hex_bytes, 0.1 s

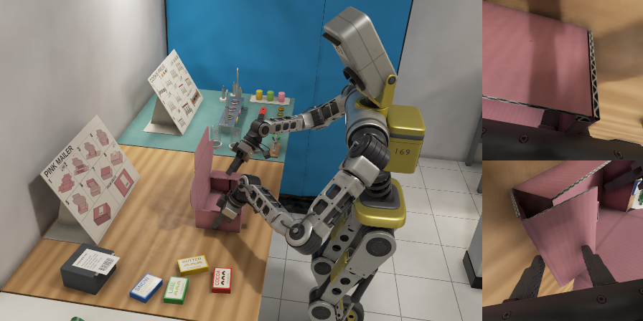R -9 1019 1565, -53 67 -52, -11 -66 -74, 55. L -54 1071 1326, -52 85 8, -16 0 -99, 10. Base. Camera 1099, 2 52 85, 100 -3 0

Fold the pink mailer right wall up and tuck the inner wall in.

8078528348EE7CF783822800800800800800800EB8800800800
